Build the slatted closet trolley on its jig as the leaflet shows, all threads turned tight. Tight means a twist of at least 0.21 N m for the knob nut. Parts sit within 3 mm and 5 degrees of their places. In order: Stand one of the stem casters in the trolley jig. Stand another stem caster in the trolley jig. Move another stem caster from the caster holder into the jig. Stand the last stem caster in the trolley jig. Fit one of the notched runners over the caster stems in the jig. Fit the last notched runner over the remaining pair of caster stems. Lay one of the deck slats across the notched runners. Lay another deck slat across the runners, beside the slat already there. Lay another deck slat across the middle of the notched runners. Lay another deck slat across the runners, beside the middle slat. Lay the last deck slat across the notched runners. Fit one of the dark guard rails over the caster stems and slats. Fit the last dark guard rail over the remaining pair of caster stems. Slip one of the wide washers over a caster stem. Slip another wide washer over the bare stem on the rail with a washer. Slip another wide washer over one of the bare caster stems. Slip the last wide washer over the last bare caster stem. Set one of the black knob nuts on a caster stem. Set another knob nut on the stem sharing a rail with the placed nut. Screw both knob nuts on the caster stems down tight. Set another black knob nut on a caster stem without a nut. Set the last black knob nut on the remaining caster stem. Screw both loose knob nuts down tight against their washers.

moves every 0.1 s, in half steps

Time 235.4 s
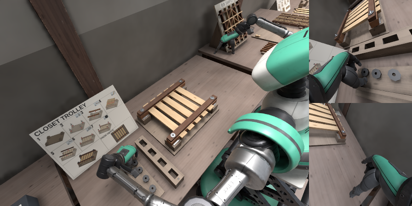C547 R601633480498600501402498520070t515488623i515603625m506544574r490540566l479539560e694614438 L454675321499600501466501406027t515482624i515425625m506457575r490460566l479461560e513617257

L501532503
L502524501
L501514498
L500504500
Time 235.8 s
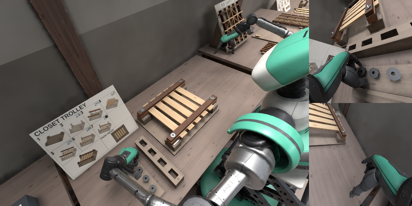C547 R601633480498600501402498520070t515488623i515603625m506544574r490540566l479539560e694614438 L454680321498600501466500406027t515482624i515425625m506457575r490460566l479461560e513617257

L500500500
Lt500497500i500503500
Lt500495500i500505500
Lt500495500
Lt500496500i500505500
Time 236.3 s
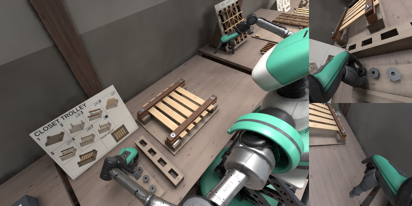C547 R601633480498600501402498520070t515488623i515603625m506544574r490540566l479539560e694614438 L454680321498600501466500406020t515478624i515429625m506457574r490460566l479461560e513617257

Lt500496500i500505500
Lt500496500i500505500
Lt500496500i500505500
Lt500499500i500503500
Lt500496499i500505499m500500499l500500499
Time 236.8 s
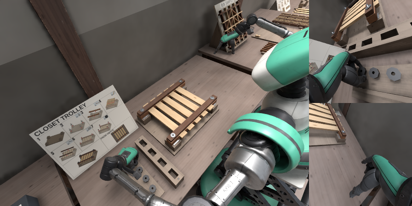C547 R601633480498600501402498520070t515488623i515603625m506544574r490540566l479539560e694614438 L454680321498600501466500406015t515475625i515433626m506457574r490460566l479461560e513617257

Lt501490498i501510497m500500497r500500497l501500497
Lt501485496i502514495
Li502513496m500500497r500500497
Lt501485496i502514496m500500497r500500497l501500497
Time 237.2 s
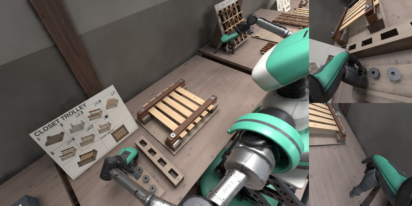C547 R601633480498600501402498520070t515488623i515603625m506544574r490540566l479539560e694614438 L454680321498600501466500406014t515474624i516435625m506457572r490460563l479461557e513617257

Lm500500497r500500497
Lm500500497
Lm500500497r500500497l500500498
hold
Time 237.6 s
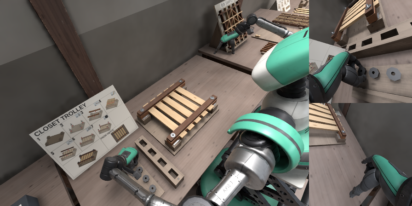C547 R601633480498600501402498520070t515488623i515603625m506544574r490540566l479539560e694614438 L454680321498600501466500406013t515473624i516434625m506456568r490460560l479461554e513617257

L500496500m500500497r500499497l500499498
L500478500
L502454504m501500497l500499499
L511432516500498500500m500499498r499499499l500499499
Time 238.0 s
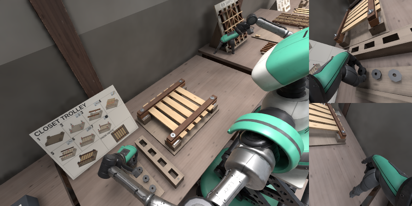C547 R601633480498600501402498520070t515488623i515603625m506544574r490540566l479539560e694614438 L454676322498600501466500406013t515473624i515434625m506456565r491459558l479460552e513616257

L523422538
L541432567500496500500
L555454593m500499499r500499499l500499499
L564468606501496498500
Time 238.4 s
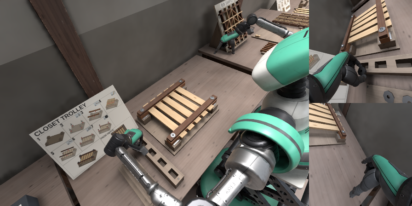C547 R601633480498600501402498520070t515488623i515603625m506544574r490540566l479539560e694614438 L462662335498600501468500405014t515473624i515434625m506455563r490458557l479459551e513615257

L565476608501494498500
L566478609500494500500
L566480609500494500500
L566480609501494498500e468514551
